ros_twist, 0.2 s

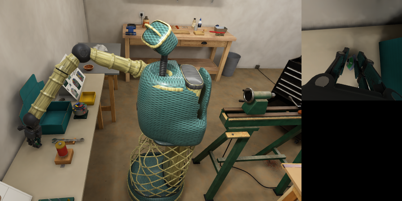R 870 122 50, 26 -9 -96, -35 -94 0, 27. Base. Camera 239 986 1054, -10 -79 -61, -99 8 6

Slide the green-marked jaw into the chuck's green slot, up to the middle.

twist: {linear: {x: -0.001, y: 0.001, z: -0.011}, angular: {x: 0.00, y: 0.00, z: 0.00}}
gripper: {position: 0.027}
cmd_vel: {linear: {x: 0.000, y: 0.000}, angular: {z: 0.00}}
